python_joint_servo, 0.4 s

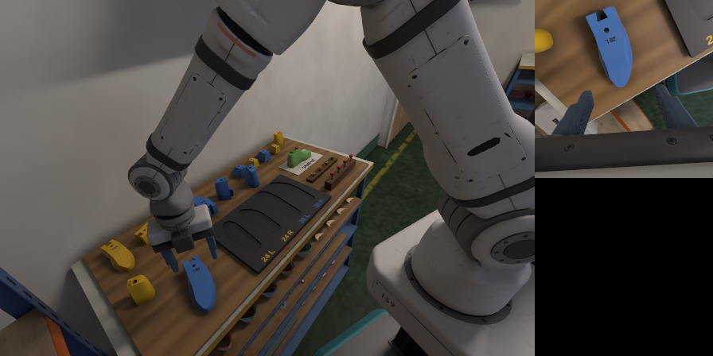R joints 35 30 107 1 42 -117, 480 -293 159, 0 1 -100, -99 15 0, 72. Torso joints 574. Base. Camera 462 78 589, -34 -74 -58, -88 47 -8
arm.servo_j([0.612, 0.528, 1.875, 0.010, 0.738, -2.041])
arm.gripper.move(0.072)
torso.move(0.574)
base.move(0.000, 0.000, 0.000)

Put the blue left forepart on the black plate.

arm.servo_j([0.691, 0.695, 1.739, 0.012, 0.704, -2.391])
